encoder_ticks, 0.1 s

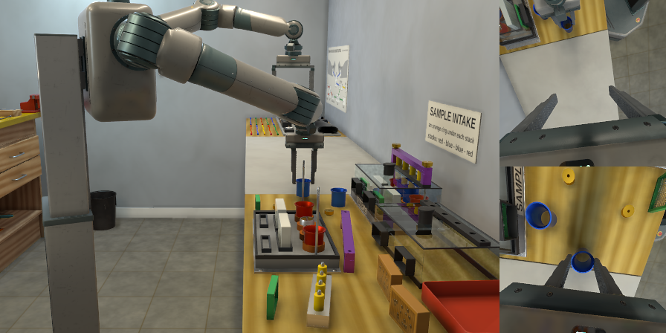R joints 68 6 -83 68 68 -86 -5, 664 27 64, 0 0 -100, -92 40 0, 53. L joints 111 28 -123 67 116 -78 93, 750 277 326, 0 0 -100, -89 46 0, 128. Torso joints 864. Base. Camera -164 -1388 483, 39 89 -22, 92 -40 0
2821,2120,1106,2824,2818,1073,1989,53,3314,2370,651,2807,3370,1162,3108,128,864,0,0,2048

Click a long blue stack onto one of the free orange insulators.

2860,2175,1129,2896,2854,1024,1996,43,3314,2369,651,2809,3370,1162,3109,128,864,0,0,2048
